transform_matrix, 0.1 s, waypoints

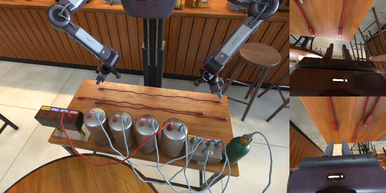R 279 -305 91, 0 -55 -83, 100 0 0, 28. L 268 460 91, 0 55 -83, -100 -2 -1, 28. Base. Camera 966 160 859, -61 -14 -78, -19 98 -3
right matrix: -0.006 1.000 -0.001 0.279 0.834 0.005 -0.552 -0.305 -0.552 -0.004 -0.834 0.091; gripper: 0.028
left matrix: 0.028 -1.000 -0.001 0.268 -0.833 -0.024 0.553 0.460 -0.553 -0.014 -0.833 0.091; gripper: 0.028
base: 0.000 0.000 0.000

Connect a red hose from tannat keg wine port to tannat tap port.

right matrix: -0.016 1.000 0.010 0.271 0.822 0.018 -0.570 -0.306 -0.570 -0.001 -0.822 0.076
left matrix: 0.021 -1.000 -0.006 0.261 -0.827 -0.021 0.562 0.464 -0.562 -0.007 -0.827 0.074
base: 0.000 0.000 -0.001
